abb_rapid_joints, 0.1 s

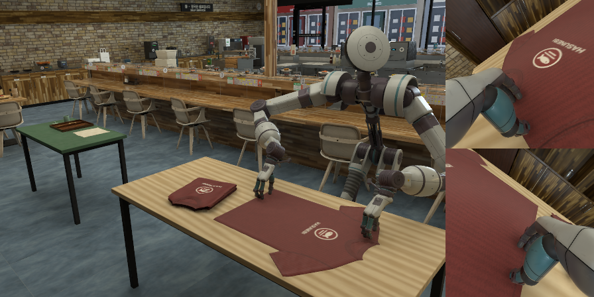R joints 78 65 -83 117 26 -56 72, 639 -284 22, 0 0 -100, 100 -1 0, 56, tips 22 20 153, 30 96 155, 6 96 154. L joints 30 42 -15 114 27 -69 28, 644 324 21, -1 0 -100, -100 2 0, 56, tips 22 -19 153, 30 -96 155, 6 -96 154. Torso joints 450. Base. Camera 2152 931 909, -67 -68 -30, -71 71 -4
T_ROB_R: MoveAbsJ [78.3,64.7,-83.4,116.6,25.8,-56.1,72.2], vmax, fine, tool0;
T_ROB_R: g_MoveTo 55.9;
T_ROB_R: Set_thumb [21.6,19.5,153.5];
T_ROB_R: Set_index [29.6,95.7,154.8];
T_ROB_R: Set_middle [6.0,95.9,154.4];
T_ROB_L: MoveAbsJ [30.4,42.3,-14.8,114.4,26.6,-69.3,27.9], vmax, fine, tool0;
T_ROB_L: g_MoveTo 56.3;
T_ROB_L: Set_thumb [21.5,-19.3,153.4];
T_ROB_L: Set_index [29.6,-95.9,154.6];
T_ROB_L: Set_middle [5.9,-96.1,154.0];
Set_torso [449.6];
Set_base [0.0,0.0,0.0];

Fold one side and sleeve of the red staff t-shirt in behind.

T_ROB_R: MoveAbsJ [78.2,64.5,-83.5,116.3,25.7,-55.9,72.1], vmax, fine, tool0;
T_ROB_R: g_MoveTo 56.5;
T_ROB_R: Set_thumb [21.8,19.6,153.5];
T_ROB_R: Set_index [29.7,96.1,154.9];
T_ROB_R: Set_middle [6.0,96.8,154.5];
T_ROB_L: MoveAbsJ [30.5,42.2,-14.9,114.1,26.6,-69.2,27.8], vmax, fine, tool0;
T_ROB_L: Set_thumb [21.7,-19.2,153.4];
T_ROB_L: Set_index [29.6,-96.3,153.9];
T_ROB_L: Set_middle [6.0,-96.5,154.3];
Set_base [0.1,0.0,0.0];
